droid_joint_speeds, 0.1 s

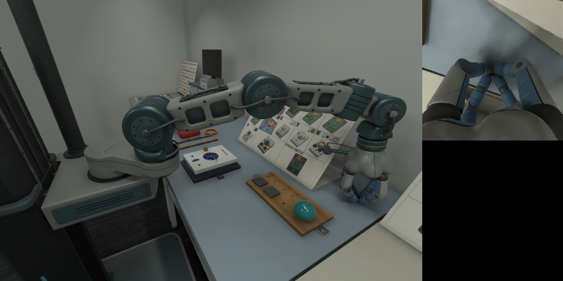R joints 46 -22 69 37 8 69 -17, 687 -369 822, 7 -9 -99, 97 -24 9, 13, tips 0 -16 157, 16 0 157, 0 16 158, -16 0 157. Torso joints 550. Base. Camera 122 -572 1224, 37 81 -45, 90 -43 -2

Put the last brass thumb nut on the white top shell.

[-0.01, 0.02, -0.06, 0.00, 0.02, 0.06, -0.03, 1.00, 0.000, 0.000, 0.000, 0.000, 0.000, 0.000, 0.000, 0.000, 0.000, 0.000, 0.000, 0.000, 0.000, 0.000, 0.000, 0.00]
